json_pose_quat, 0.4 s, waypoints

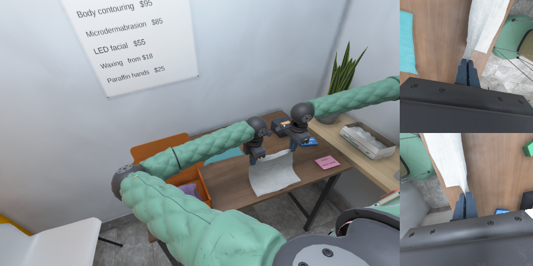R 568 -239 161, 0 0 -100, 100 -8 0, 2. L 587 -26 161, 0 0 -100, -100 8 0, 2. Base. Camera 100 354 856, 74 -22 -64, -38 -92 -12
{"right": {"position": [0.568, -0.239, 0.161], "rotation": [0.002, -0.736, -0.677, 0.001], "gripper": 0.002}, "left": {"position": [0.587, -0.026, 0.161], "rotation": [0.002, 0.678, -0.735, 0.000], "gripper": 0.002}, "base": [0.000, 0.000, 0.000]}

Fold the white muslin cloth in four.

{"right": {"position": [0.606, -0.242, 0.137], "rotation": [0.001, -0.736, -0.677, 0.000], "gripper": 0.006}, "left": {"position": [0.625, -0.030, 0.137], "rotation": [0.002, 0.678, -0.735, 0.001], "gripper": 0.000}}
